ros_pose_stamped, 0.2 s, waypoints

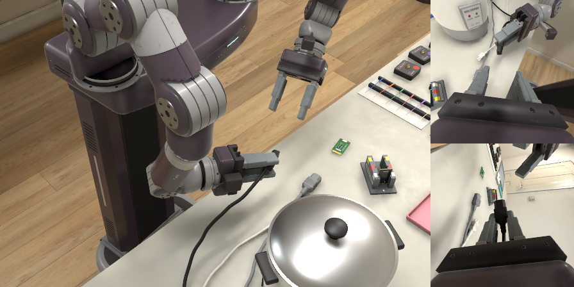R 332 -27 120, 53 83 -16, 4 17 99, 25. L 287 96 165, 17 -73 -66, -98 -21 -3, 55. Base. Camera 752 -702 976, -45 54 -71, 77 64 0
right_pose: {position: {x: 0.3321, y: -0.0265, z: 0.1202}, orientation: {x: 0.191, y: 0.738, z: 0.616, w: 0.197}}
right_gripper: {position: 0.0248}
left_pose: {position: {x: 0.2875, y: 0.0962, z: 0.1648}, orientation: {x: 0.704, y: -0.578, z: 0.328, w: 0.250}}
left_gripper: {position: 0.0550}
base: {forward: 0.0000, left: 0.0000, turn_left: 0.000}

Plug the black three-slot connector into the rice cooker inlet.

right_pose: {position: {x: 0.3354, y: -0.0444, z: 0.1186}, orientation: {x: 0.265, y: 0.722, z: 0.615, w: 0.171}}
right_gripper: {position: 0.0002}
left_pose: {position: {x: 0.2801, y: 0.1140, z: 0.1774}, orientation: {x: 0.687, y: -0.620, z: 0.288, w: 0.248}}
